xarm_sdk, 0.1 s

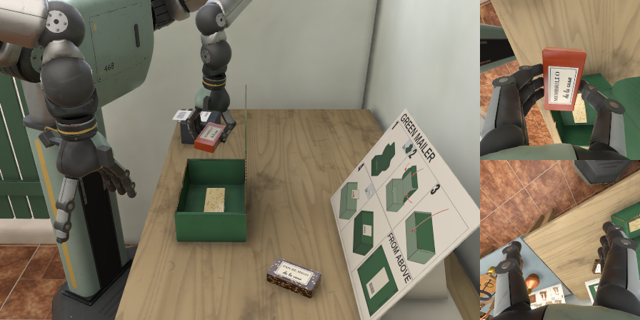R 383 -417 1002, 0 0 -100, 0 100 0, 126, tips 0 -75 145, 23 74 147, 0 74 147, -23 74 147. L 336 79 912, -13 4 -99, 98 14 -12, 51, tips 0 37 145, 23 -32 146, 0 -32 147, -23 -31 146. Base. Camera 890 -877 1465, -38 78 -50, 90 43 0
right.set_servo_cartesian([383.0, -416.9, 1002.2, 180.0, -0.1, 180.0])
right.set_gripper_position(850)
right.move_thumb(0.0, -75.3, 145.1)
right.move_index(23.0, 73.6, 146.7)
right.move_middle(0.0, 73.6, 146.7)
right.move_ring(-23.0, 73.6, 146.7)
left.set_servo_cartesian([336.1, 79.1, 912.3, -172.8, -3.3, 97.6])
left.set_gripper_position(344)
left.move_thumb(0.0, 37.1, 144.8)
left.move_index(23.0, -31.8, 146.5)
left.move_middle(0.0, -31.6, 146.5)
left.move_ring(-23.0, -31.5, 146.4)
base.move(0.0, 0.0, 0.0)

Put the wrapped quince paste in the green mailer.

right.set_servo_cartesian([383.3, -416.8, 1002.0, 180.0, -0.1, 180.0])
left.set_servo_cartesian([360.9, 29.1, 913.6, -174.8, -2.5, 103.2])
left.set_gripper_position(245)
left.move_thumb(0.0, 21.2, 141.8)
left.move_index(23.0, -25.0, 145.4)
left.move_middle(0.0, -23.1, 144.8)
left.move_ring(-23.0, -23.1, 144.7)
base.move(-0.2, 0.0, 0.0)
